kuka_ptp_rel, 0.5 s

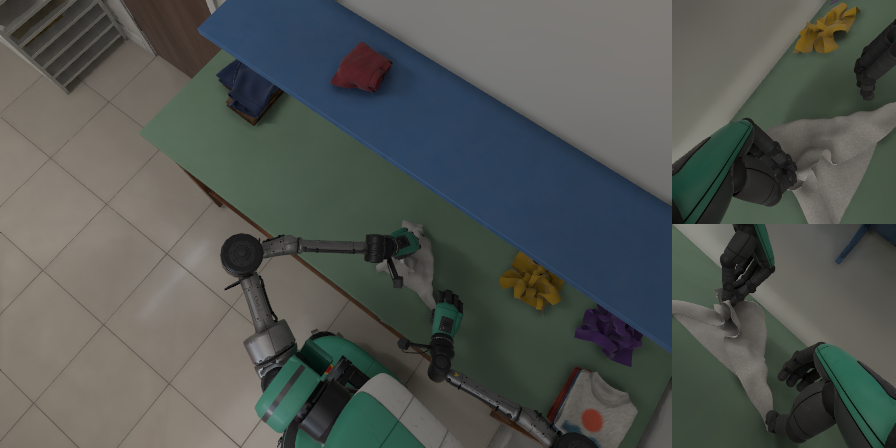R joints 97 39 -112 132 4 -73 99, 470 3 26, 40 14 -91, 86 28 42, 40, tips 15 20 124, 21 74 125, 4 74 125, -13 74 121, -28 77 109. L joints 125 64 -122 118 73 -40 36, 526 172 58, 0 -5 -100, -88 47 -2, 0, tips 17 -39 123, 22 -49 125, 4 -46 125, -13 -47 121, -28 -49 109. Torso joints 164. Base. Camera 218 193 1219, 21 17 -96, 60 -80 0

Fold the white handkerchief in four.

R: GRIP(52.9)
L: PTP_REL {A1 -0.36, A2 5.52, A3 -0.54, A4 0.92, A5 8.57, A6 1.39, A7 -16.34}
